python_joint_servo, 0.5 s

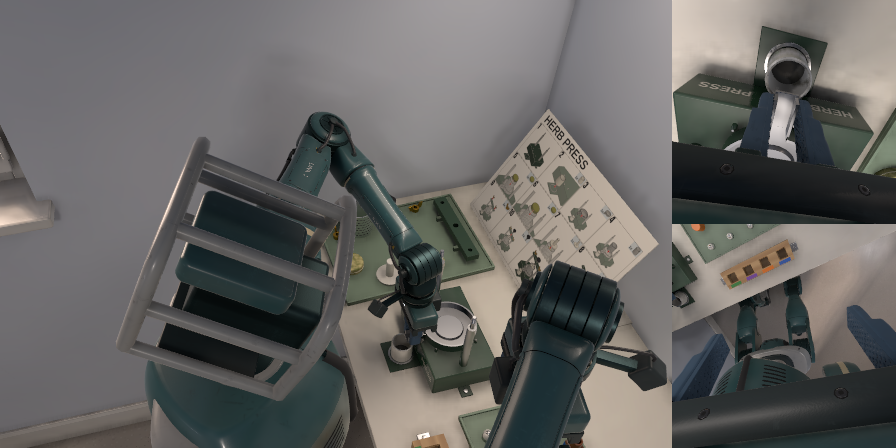R joints 157 31 -112 94 -34 103 -122, 327 -132 512, 0 0 -100, 0 -100 0, 110. L joints 86 76 -110 134 -108 73 72, 303 283 71, 1 -1 -100, -19 98 -1, 21. Torso joints 409. Base. Camera 121 -436 1151, 3 69 -73, 100 -6 -1
right.servo_j([2.735, 0.536, -1.958, 1.638, -0.593, 1.804, -2.122])
right.gripper.move(0.110)
left.servo_j([1.495, 1.319, -1.917, 2.331, -1.887, 1.274, 1.250])
left.gripper.move(0.021)
torso.move(0.409)
base.move(0.000, 0.000, 0.000)

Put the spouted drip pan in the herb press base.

left.servo_j([1.491, 1.310, -1.919, 2.326, -1.889, 1.275, 1.256])
left.gripper.move(0.033)
